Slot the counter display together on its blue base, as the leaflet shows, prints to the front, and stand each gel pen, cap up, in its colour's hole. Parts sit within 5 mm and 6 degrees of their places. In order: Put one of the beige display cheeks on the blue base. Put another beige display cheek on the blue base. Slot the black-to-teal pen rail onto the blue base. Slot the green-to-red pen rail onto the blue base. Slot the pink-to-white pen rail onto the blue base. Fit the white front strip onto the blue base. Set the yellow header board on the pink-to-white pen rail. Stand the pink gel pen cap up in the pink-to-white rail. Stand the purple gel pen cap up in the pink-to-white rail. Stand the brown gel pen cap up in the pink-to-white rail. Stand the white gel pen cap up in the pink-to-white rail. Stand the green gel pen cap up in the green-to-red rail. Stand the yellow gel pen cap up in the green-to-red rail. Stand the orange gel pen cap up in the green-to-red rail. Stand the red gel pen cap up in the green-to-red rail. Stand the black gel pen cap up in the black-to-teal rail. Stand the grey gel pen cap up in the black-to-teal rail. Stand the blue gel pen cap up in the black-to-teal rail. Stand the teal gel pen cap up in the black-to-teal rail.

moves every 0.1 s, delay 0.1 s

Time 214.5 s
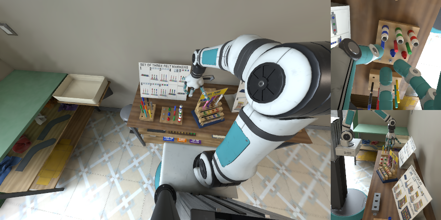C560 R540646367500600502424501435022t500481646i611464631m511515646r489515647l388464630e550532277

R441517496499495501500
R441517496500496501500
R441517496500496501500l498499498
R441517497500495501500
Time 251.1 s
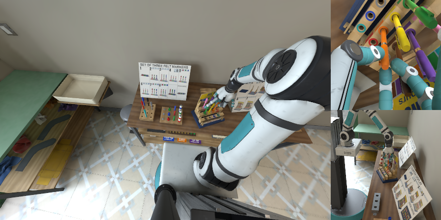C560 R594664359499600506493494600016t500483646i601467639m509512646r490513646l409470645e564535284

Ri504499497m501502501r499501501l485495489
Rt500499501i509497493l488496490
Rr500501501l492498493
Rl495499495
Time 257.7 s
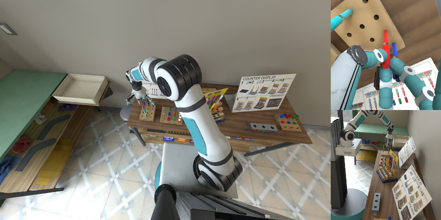C560 R457676370500600500501500600007t500489646i597468641m507509646r493509646l401468640e512557305

R501462499i496501502
R501454498t500510494i496502502
R502452498i496502502l503501502
R508453497
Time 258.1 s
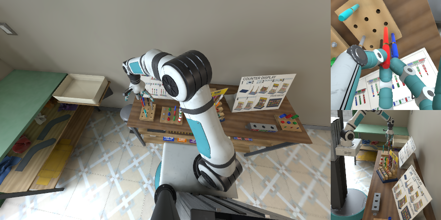C560 R457660370500600500501500600007t500489646i593470643m507509646r493509646l407470643e515552300

R516455494i497501501l503501501
R528463489500499500500r506493495l501500500
R539473486
R549482483500498500500l501500500
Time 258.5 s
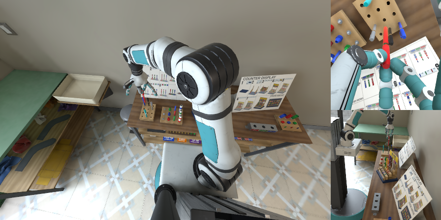C560 R466642367499600500500500600007t500489646i589471645m507509646r493509646l410471645e523544293

R555487481
R558489481500498499500
R559489482
R560489483499498499500
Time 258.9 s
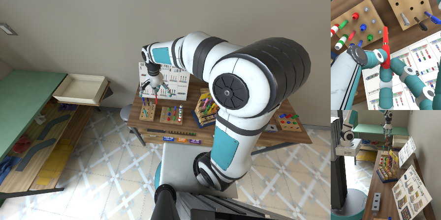C560 R490637360499600501497499600007t500489646i589471645m507510646r493509646l411471645e537535280

R560489485499498499500
R561489488500498499500
R561489490500498499500
R561489493500498499500
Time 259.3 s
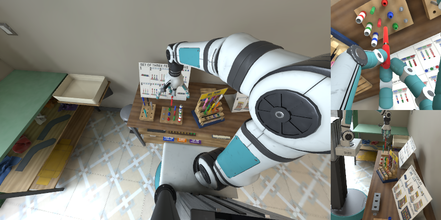C560 R516632355499600501494499600007t500489646i589471645m507510646r493509646l411471645e548531267

R562489495500498499500
R562490497499498499500
R562490500499498499500
R562489503500498499500
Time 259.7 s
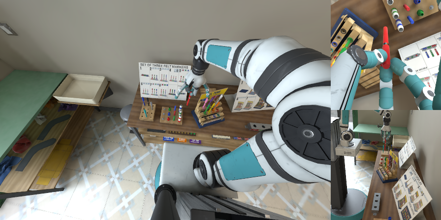C560 R542628353499600500491500600007t500489646i589471645m507510646r493509646l411471645e552530258

R563489504
R563489506500499499500
R562490508500498499500
R562490510500498499500
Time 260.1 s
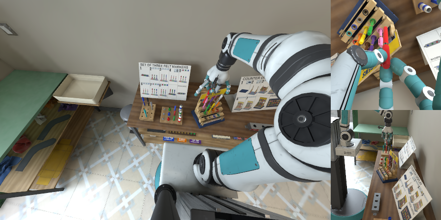C560 R566624355499600500489499599007t500489646i589471645m507510646r494509646l411471645e553530259

R562490512500498498500t500509495m494492495
R559498512500498498500
R555509510500498499500
R540520508
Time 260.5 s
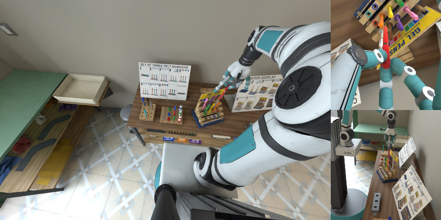C560 R594622360499600500486500599007t500489646i589471645m507509647r493509646l411471645e557531268

R523528505
R510531502
R503530500
R501530499
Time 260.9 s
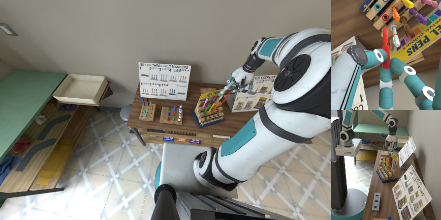C560 R603632362499600500485500599007t500489646i589471645m507509647r493509646l411471645e562533276

R500530499
R500530499
R500529499
R500524499
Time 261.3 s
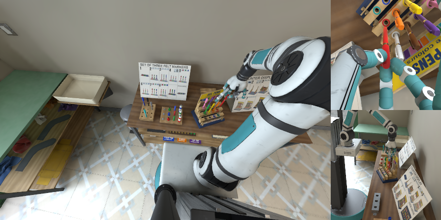C560 R603648362500600500485500599007t500489646i589471645m507509647r493509646l411471645e565535281

R500518499
R500509499
hold
hold
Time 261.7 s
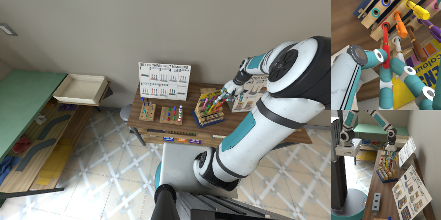C560 R603654362500600500485500599007t500489646i589471645m507509647r493509646l411471645e566536285

hold
R500500498
R500501498501500501500
R500503498
R500504498
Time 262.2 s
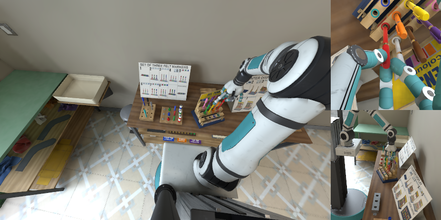C560 R603654362499600501485499599007t500489646i589471645m507509647r493509646l411471645e566536285

R500505499
R500505499
R500505499
R500504498
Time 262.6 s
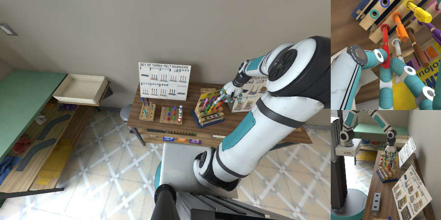C560 R603657362499600501485499599007t500489646i589471645m507509647r493509646l411471645e567537286

R500504498
R501505499
R501505499
R500505499
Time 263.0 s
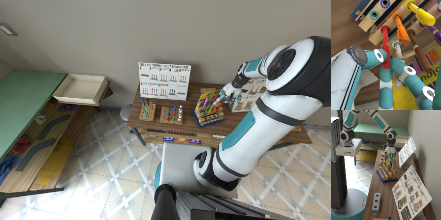C560 R603659362499600501485499599007t500489646i589471645m507509647r493509646l411471645e567537287

R500505499
R500505499
R500504499
R500504499
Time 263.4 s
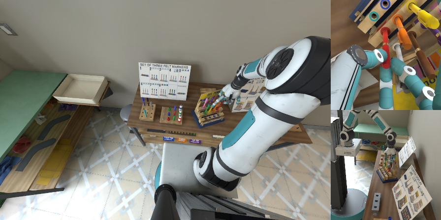C560 R603662362499600501485499599007t500489646i589471645m507509647r493509646l411471645e568538288

R500503499
hold
hold
Rt500508495r504493495
Rt500504498m497497498r502497498
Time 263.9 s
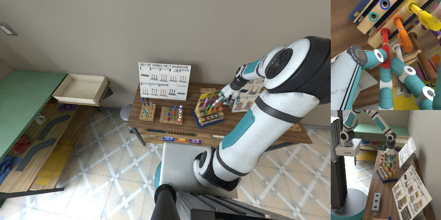C560 R603663362499600501485499599007t500489646i589471645m507509647r493509646l411471645e568538289

Rt500499500m500501500r500501500
Rr500501500
Rm501501500r500501500
Rt500499500
Rt500498500m501501500r499502500
Rt500495500i504499498m503504500r497504500l496499498
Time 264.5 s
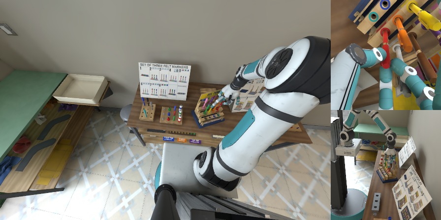C560 R603663362499600501485499599010t500487647i589471645m508511647r492511647l411471645e568538289

Ri512496493l488496493
Ri513495492m502503500l487496492
Ri516495490l487496492
Ri512496491l490497493
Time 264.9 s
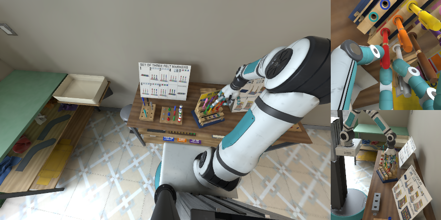C560 R603663362499600501485499599019t500482647i598468640m510514647r490514647l402468640e568538289

Ri510497493l492497494
Rl492498494
Rl494498495
Ri501499499
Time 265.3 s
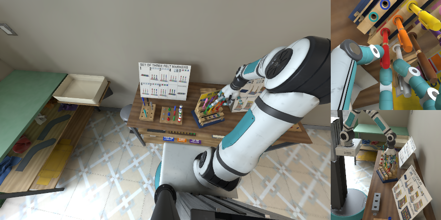C560 R603663362499600501485499599020t500482647i611464630m511515647r489515647l391464632e568538289

R501495498
R501488498l498499498
R500476499l497499497
R500463500
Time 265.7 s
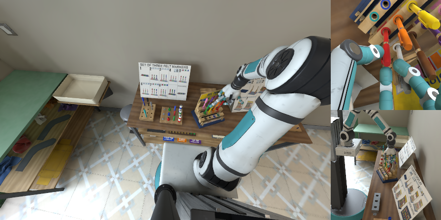C560 R603661362499600501485499599020t500482647i612463629m511515647r489515647l389464631e568538288

R499455499l499500499
R496453498t500499500l499500499
R485459497
R471470495500499500500l498499498
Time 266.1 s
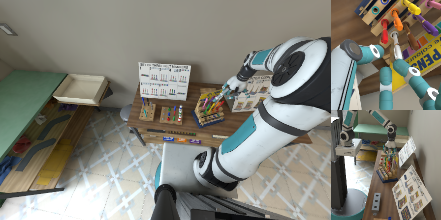C560 R602643362499600501485499599020t500482647i612463629m511515647r489515647l389464631e563534279

R457487493
R448503491
R443512491499499501500l499500499
R442515491
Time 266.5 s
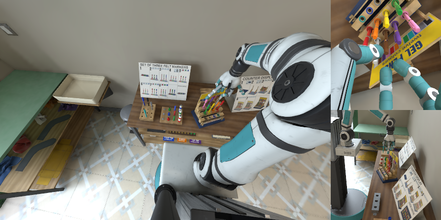C560 R585637359500600501484499599021t500481647i612463629m511515647r489515647l387463629e557531270

R442516493500499500500
R441516495
R440516498500499501500l498499498
R441516501
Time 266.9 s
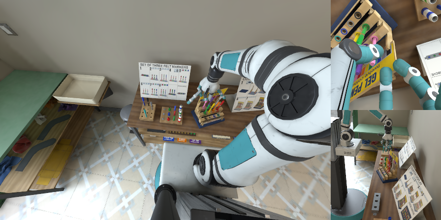C560 R559644356501600501483500599021t500481647i612463629m511515647r489515647l389464631e553531267

R441517503500499501500
R441517506l499500499
R441516508500499502500
R442516510500498502500
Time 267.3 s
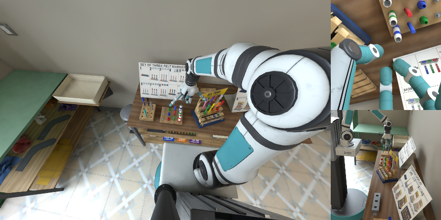C560 R536650357501600500482500598021t500481647i612463629m511515647r489515647l387463629e549532274

R443517513
R443516515501499501500
R443516518
R444516520500499501500
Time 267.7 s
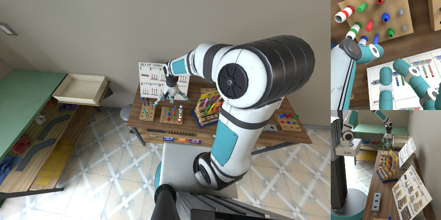C560 R507658362501600500480500598021t500481647i612463629m511515647r489515647l387463629e539536286

R445516521
R445515523500499501500
R450514521
R456513519501499501500
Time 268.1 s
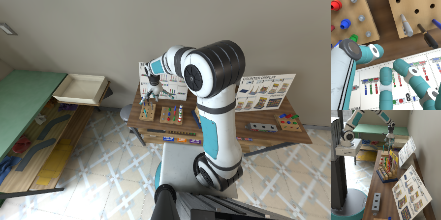C560 R483665371501600499478501598021t500481647i612463629m511515647r489515647l387463629e526546299

R468509514
R480505509
R491502504
hold
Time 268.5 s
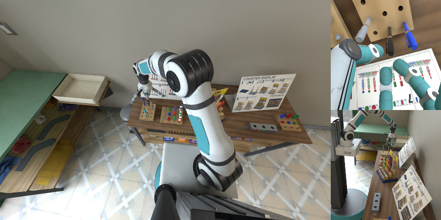C560 R468670377501600500478500597021t500481647i612463629m511515647r489515647l387463629e518554305

hold
hold
hold
R501502501
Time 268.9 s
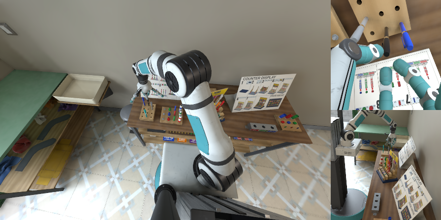C560 R467670378500600500478500597021t500481647i612463629m511515647r489515647l387463629e517555306

R501507502
R501512501
R501514499
R501511499
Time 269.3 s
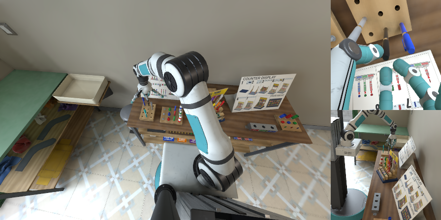C560 R467675379500600500478500597021t500481647i612463629m511515647r489515647l387463629e516557307

R501507499
R501503499
hold
hold
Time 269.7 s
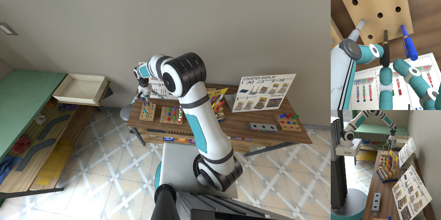C560 R467678379500600500478500597021t500481647i612463629m511515647r489515647l387463629e516558309

Rt500504500m498497500r502497500
Rt500505500m497496500r503496500
Rt500505500m497495500r503496500
Rt500505500m497495500r503495500
Rt500503498m498497498r502497498l501500501
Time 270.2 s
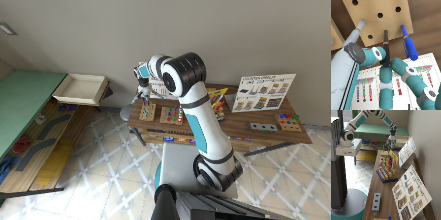C560 R467678379500600500478500597012t500486647i612463629m508511647r492511647l387463629e516558309

Rt500506497i497501503m496495497r504495497l504501503
Rt500509495i494502505m495493495r505493495l506502505
Rt500509495r505494496l506502505
Rt500509495i494502505m495493495r505494496l506502505
